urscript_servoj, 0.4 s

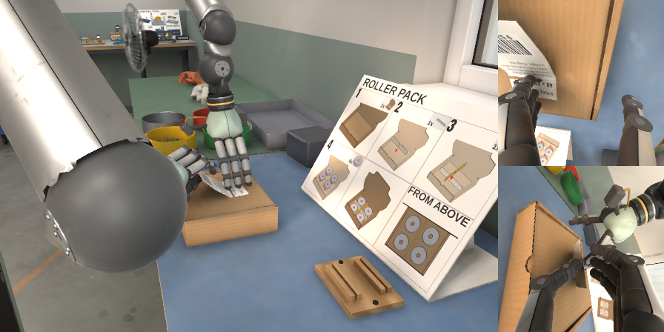R joints 35 44 -122 121 60 -13 44, 348 -3 900, 69 68 -24, 39 -7 92, 12, tips 0 -8 145, 23 23 146, 0 21 147, -23 21 148. L joints 93 25 -124 112 -51 -12 82, 435 82 860, 6 -12 -99, 1 99 -12, 126, tips 0 75 145, 23 -75 146, 0 -74 146, -23 -73 147. Torso joints 802. Base. Camera 224 -747 1234, 27 88 -39, 95 -30 -1
servoj([0.6156, 0.7741, -2.1378, 2.1194, 1.0519, -0.2336, 0.7635]) # right
rq_move(230) # right
set_thumb([0.000, -0.008, 0.145]) # right
set_index([0.023, 0.023, 0.146]) # right
set_middle([0.000, 0.021, 0.147]) # right
set_ring([-0.023, 0.021, 0.148]) # right
servoj([1.6223, 0.4355, -2.1566, 1.9554, -0.8976, -0.2058, 1.4347]) # left
rq_move(0) # left
set_thumb([0.000, 0.075, 0.145]) # left
set_index([0.023, -0.075, 0.146]) # left
set_middle([0.000, -0.074, 0.146]) # left
set_ring([-0.023, -0.073, 0.147]) # left
set_torso([0.802])
set_base([0.000, 0.000, 0.0000])

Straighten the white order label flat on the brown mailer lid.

servoj([0.6144, 0.7754, -2.1379, 2.1250, 1.0531, -0.2355, 0.7586]) # right
rq_move(218) # right
set_thumb([0.000, -0.008, 0.144]) # right
set_index([0.023, 0.031, 0.146]) # right
set_middle([0.000, 0.029, 0.147]) # right
set_ring([-0.023, 0.028, 0.148]) # right
servoj([1.6139, 0.3859, -2.1691, 1.9271, -0.9434, -0.2144, 1.4731]) # left
rq_move(19) # left
set_index([0.023, -0.058, 0.152]) # left
set_middle([0.000, -0.064, 0.149]) # left
set_ring([-0.023, -0.069, 0.148]) # left
set_base([0.000, 0.000, 0.0003])
